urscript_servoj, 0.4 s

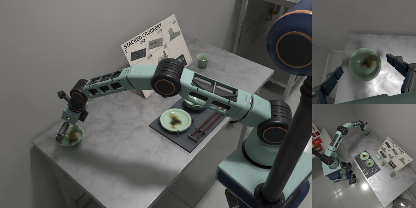R joints -36 65 -6 53 4 36 3, 695 420 87, 38 20 -90, 48 -88 0, 137. Torso joints 378. Base. Camera -212 692 1041, 55 -47 -69, -66 -75 -2
servoj([-0.6217, 1.1354, -0.0997, 0.9282, 0.0693, 0.6326, 0.0562])
rq_move(1)
set_torso([0.378])
set_base([0.000, 0.000, 0.0000])

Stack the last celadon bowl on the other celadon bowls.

servoj([-0.6226, 1.1565, -0.0991, 0.9171, 0.0694, 0.6230, 0.0585])
set_base([0.000, 0.000, -0.0001])
